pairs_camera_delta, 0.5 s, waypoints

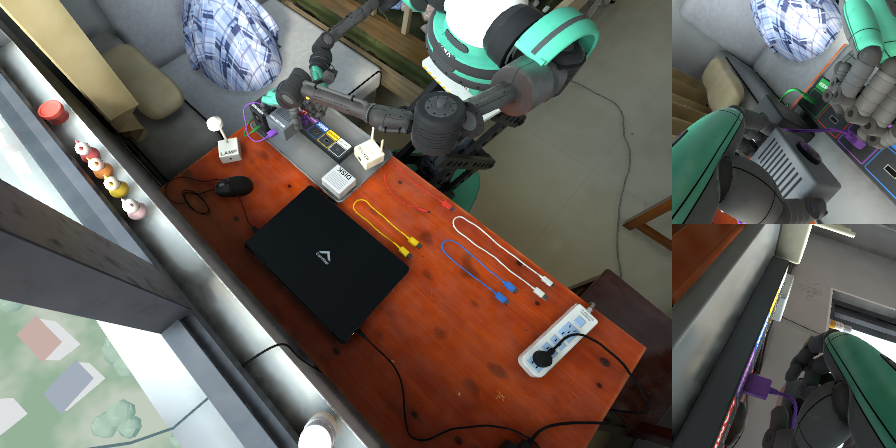R -99 -340 1039, -67 73 12, 64 65 -41, 15, tips 17 26 106, 17 68 108, 6 44 74, -10 41 66, -21 39 59. L -145 -304 982, -5 48 88, 54 75 -38, 67, tips 30 -8 124, 19 -91 125, 3 -88 126, -14 -85 121, -28 -81 109. Base. Camera 878, -3 -41 -91

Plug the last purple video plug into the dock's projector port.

R: position x=-1 y=-27 z=-2 rotation rx=+0.1 ry=+20.7 rz=+3.3 grip=-1 thumb thumb_x=+0 thumb_y=+0 thumb_z=+0 index index_x=+0 index_y=+0 index_z=+0 middle middle_x=+0 middle_y=+0 middle_z=+0 ring ring_x=+0 ring_y=+0 ring_z=+0 little little_x=+0 little_y=+0 little_z=+0 | L: position x=-4 y=+3 z=+1 rotation rx=+0.0 ry=-0.1 rz=+0.0 grip=-15 thumb thumb_x=-7 thumb_y=-63 thumb_z=-25 index index_x=+1 index_y=+43 index_z=-8 middle middle_x=+2 middle_y=+24 middle_z=-5 ring ring_x=+2 ring_y=+8 ring_z=-1 little little_x=+0 little_y=+3 little_z=+0
